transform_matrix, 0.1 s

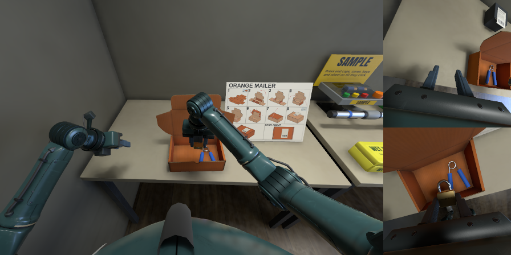R 508 -61 148, 14 -3 -99, -17 -99 0, 40. L 511 236 161, 52 -23 -82, -7 -97 23, 40. Base. Head -4 43. Camera 112 -6 610, 73 -5 -68, -7 -100 0
right matrix: 0.976 -0.166 0.141 0.508 -0.164 -0.986 -0.028 -0.061 0.144 0.004 -0.990 0.148; gripper: 0.040
left matrix: 0.850 -0.070 0.523 0.511 0.065 -0.970 -0.234 0.236 0.524 0.232 -0.820 0.161; gripper: 0.040
base: 0.000 0.000 0.000
head: -0.070 0.750

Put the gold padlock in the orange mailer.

right matrix: 0.987 -0.071 0.144 0.508 -0.071 -0.997 -0.006 -0.014 0.144 -0.004 -0.990 0.123; gripper: 0.035
left matrix: 0.849 -0.070 0.523 0.511 0.065 -0.970 -0.234 0.236 0.524 0.233 -0.819 0.161
